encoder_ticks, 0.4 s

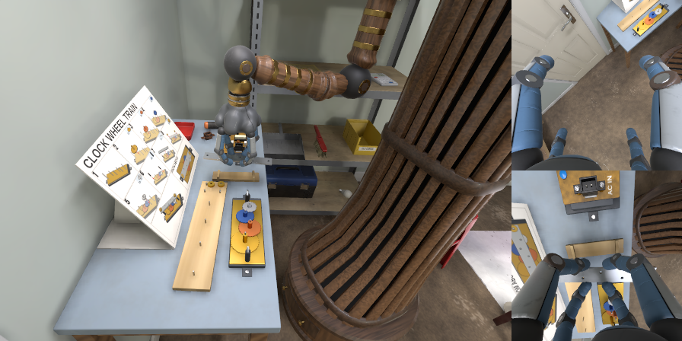R joints 19 -2 -25 109 -1 -107 -104, 515 -191 106, 1 0 -100, -34 94 0, 42, tips 0 -31 178, 30 -2 177, -3 31 177, -31 3 178. L joints 101 50 -46 132 83 -115 86, 426 566 582, 49 -16 -86, -27 -96 2, 195, tips 0 110 179, 110 0 179, 0 -110 179, -110 0 179. Torso joints 575. Camera 720 447 575, -31 -73 -61, -94 35 6
2268,2026,1763,3292,2039,830,861,42,0,-31,178,30,-2,177,-3,31,177,-31,3,178,3193,2622,1526,3551,2997,742,3031,195,0,110,179,110,0,179,0,-110,179,-110,0,179,575

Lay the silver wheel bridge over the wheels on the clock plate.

2205,2071,1712,3264,2059,815,1299,27,0,-20,173,17,7,171,3,19,171,-15,-9,170,3194,2622,1527,3551,2998,742,3032,195,0,110,179,110,0,179,0,-110,179,-110,0,179,575
